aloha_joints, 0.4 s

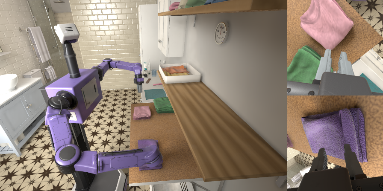R joints 60 54 110 77 -40 -90 31, 541 -244 943, -9 62 -78, 11 -77 -62, 36. L joints 78 97 101 123 72 94 38, 397 367 1052, 9 -23 -97, -64 73 -23, 18. Torso joints 836. Base. Camera 597 -817 1647, -12 87 -47, 99 12 -3
[1.369, 1.689, 1.770, 2.151, 1.265, 1.646, 0.660, 0.19, 1.049, 0.942, 1.920, 1.342, -0.701, -1.572, 0.549, 0.38, 0.836, 0.000, 0.000, 0.000]

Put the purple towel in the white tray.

[1.369, 1.689, 1.770, 2.151, 1.265, 1.646, 0.660, 0.19, 1.091, 0.980, 1.956, 1.330, -0.632, -1.689, 0.593, 0.38, 0.836, 0.000, 0.000, 0.000]
